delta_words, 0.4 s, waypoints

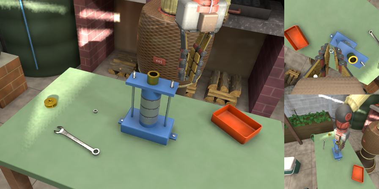R 132 310 493, 0 100 1, -97 0 -24, 12. Camera 547, 4 62 79, 100 -6 0

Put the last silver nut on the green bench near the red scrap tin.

R right 67 down 66 near 19 ccw 25 close 3
